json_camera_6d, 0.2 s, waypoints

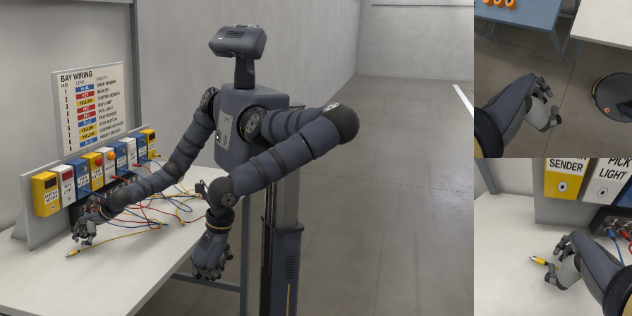R -547 301 1646, -30 95 -10, -80 -19 57, 10, tips 17 29 106, 17 65 108, 7 43 74, -10 40 66, -22 39 59. L -44 273 1146, 37 70 61, 75 -61 26, 10, tips 17 -29 107, 17 -65 108, 7 -43 74, -10 -40 66, -21 -39 59. Base. Camera 803, 2 -96 -29
{"right": {"position": [-0.547, 0.301, 1.646], "rotation": [-0.523, -0.256, -0.813, -0.797, -0.191, 0.573], "gripper": 0.010, "thumb": [0.017, 0.029, 0.106], "index": [0.017, 0.065, 0.108], "middle": [0.007, 0.043, 0.074], "ring": [-0.010, 0.040, 0.066], "little": [-0.022, 0.039, 0.059]}, "left": {"position": [-0.044, 0.273, 1.146], "rotation": [-0.554, -0.361, 0.750, 0.747, -0.613, 0.256], "gripper": 0.010, "thumb": [0.017, -0.029, 0.107], "index": [0.017, -0.065, 0.108], "middle": [0.007, -0.043, 0.074], "ring": [-0.010, -0.040, 0.066], "little": [-0.021, -0.039, 0.059]}, "base": [0.000, 0.000, 0.000]}

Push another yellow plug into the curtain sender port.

{"right": {"position": [-0.559, 0.322, 1.637], "rotation": [-0.533, -0.259, -0.805, -0.788, -0.195, 0.584], "gripper": 0.010, "thumb": [0.017, 0.028, 0.106], "index": [0.018, 0.066, 0.108], "middle": [0.007, 0.043, 0.074], "ring": [-0.010, 0.040, 0.066], "little": [-0.021, 0.039, 0.059]}, "left": {"position": [-0.044, 0.273, 1.146], "rotation": [-0.554, -0.362, 0.750, 0.747, -0.614, 0.256], "gripper": 0.010, "thumb": [0.017, -0.028, 0.106], "index": [0.017, -0.065, 0.108], "middle": [0.007, -0.044, 0.073], "ring": [-0.010, -0.040, 0.066], "little": [-0.021, -0.040, 0.059]}, "base": [0.000, 0.000, 0.000]}
